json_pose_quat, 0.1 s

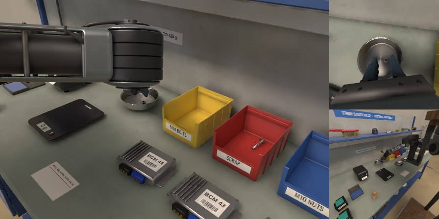R 945 104 72, 59 26 -76, 40 -92 0, 34. Camera 363 -560 542, 62 58 -53, 68 -73 0
{"arm": {"position": [0.945, 0.104, 0.072], "rotation": [0.070, -0.919, -0.194, -0.336], "gripper": 0.034}}

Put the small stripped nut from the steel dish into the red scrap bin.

{"arm": {"position": [0.955, 0.107, 0.047], "rotation": [0.069, -0.919, -0.194, -0.337]}}
